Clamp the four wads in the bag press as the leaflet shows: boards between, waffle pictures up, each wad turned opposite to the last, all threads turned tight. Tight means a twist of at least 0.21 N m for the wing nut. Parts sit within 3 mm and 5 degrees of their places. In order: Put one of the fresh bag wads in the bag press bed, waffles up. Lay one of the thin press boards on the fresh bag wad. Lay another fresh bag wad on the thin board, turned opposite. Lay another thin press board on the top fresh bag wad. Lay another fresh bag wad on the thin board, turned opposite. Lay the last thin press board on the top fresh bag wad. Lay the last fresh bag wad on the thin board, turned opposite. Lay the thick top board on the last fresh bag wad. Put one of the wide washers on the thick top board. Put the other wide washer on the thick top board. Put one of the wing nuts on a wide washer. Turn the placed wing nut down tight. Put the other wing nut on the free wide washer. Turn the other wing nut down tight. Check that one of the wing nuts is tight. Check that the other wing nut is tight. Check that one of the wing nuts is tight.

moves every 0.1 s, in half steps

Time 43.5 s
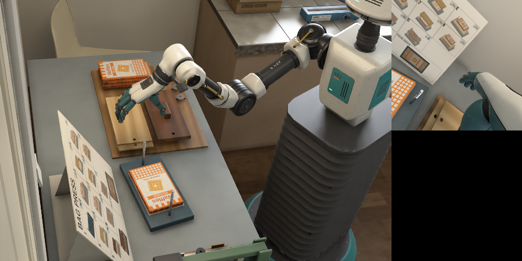C542 R489772564499600500406499466096t515479618i521615619m504615620r487616616l471613596e568772599

R470540596500506500500
R471542593500506500500
R471542591500506500500
R474538580500506500500
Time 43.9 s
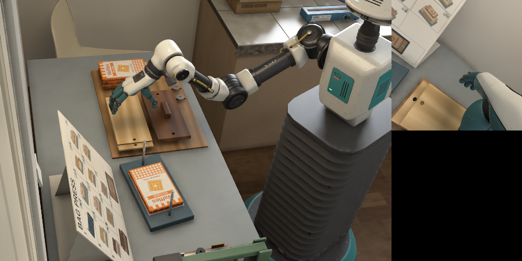C542 R482781583499600500405499469096t515479618i521615619m504615620r487616616l471613596e564779616

R480536566500506500500
R488534545500504500500
R493532530
R498518515
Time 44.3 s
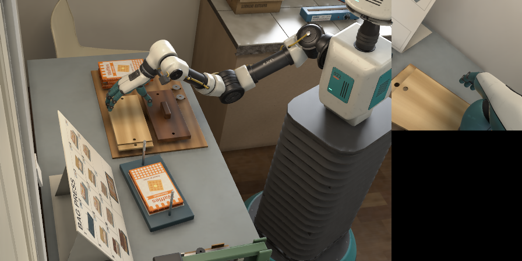C542 R478789593500600500404500472096t515479618i521615619m504615620r487616616l471613596e564783626

R500504504
hold
hold
hold
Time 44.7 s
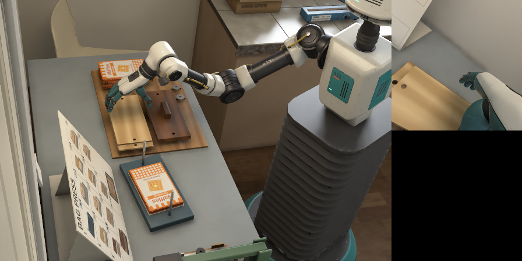C542 R478790594500600500404500472096t515479618i521615619m504615620r487616616l471613596e564783627

R501512502502500499500
R498528501501500497500
R498540501501500497500
R498536501
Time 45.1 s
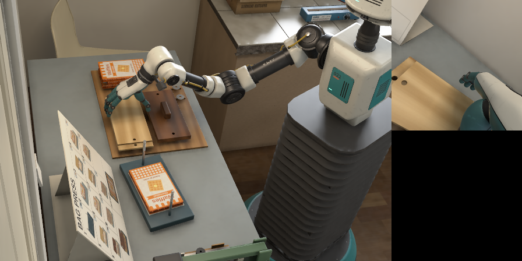C542 R477796594501600500404502472096t515479618i521615619m504615620r487616616l471613596e565784628

R501532502
R503526501500500500500
R504520500
R504514500
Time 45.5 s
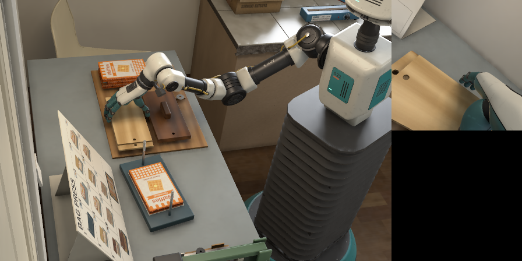C542 R477802594502600500404502472096t515479618i521615619m504615620r487616616l471613596e566787629

R503510501
R503506501
hold
hold
